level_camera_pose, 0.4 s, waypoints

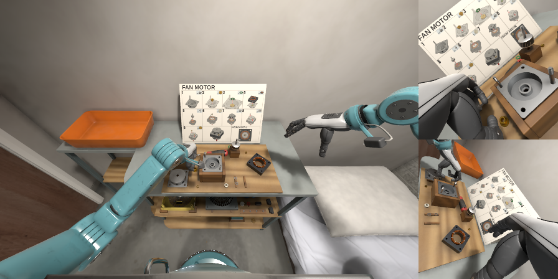R 323 357 314, 0 100 0, -65 0 76, 96, tips 15 -12 123, 21 106 124, 4 106 125. L -65 501 332, 12 99 -2, -9 -1 -100, 15, tips 17 -26 106, 17 -68 108, 6 -44 74. Base. Head 0 47. Camera 575, 0 73 68, 100 0 0
R581589328500600500435500576096t500500500i500500500m500500500 L484625333512599498491499400015t500500500i500500500m500500500 B500500500 E500500

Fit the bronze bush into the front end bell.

L485640333513599499500499400016 E501500
